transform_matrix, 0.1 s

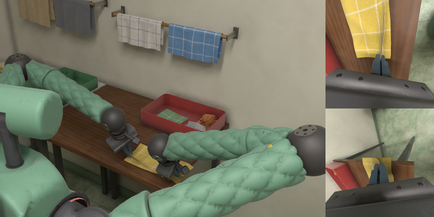R 588 -153 31, 53 0 -85, -85 -1 -53, 4. L 588 74 28, 38 0 -92, -88 32 -36, 2. Camera -357 -710 903, 73 48 -48, 56 -83 2
right matrix: 0.006 -0.848 0.530 0.588 -1.000 -0.007 0.000 -0.153 0.004 -0.530 -0.848 0.031; gripper: 0.004
left matrix: -0.295 -0.876 0.382 0.588 -0.947 0.321 0.004 0.074 -0.126 -0.360 -0.924 0.028; gripper: 0.002

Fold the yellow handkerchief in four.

right matrix: 0.006 -0.847 0.532 0.589 -1.000 -0.007 -0.001 -0.153 0.004 -0.532 -0.847 0.031; gripper: 0.015
left matrix: -0.295 -0.875 0.383 0.588 -0.947 0.322 0.004 0.074 -0.127 -0.361 -0.924 0.029; gripper: 0.018
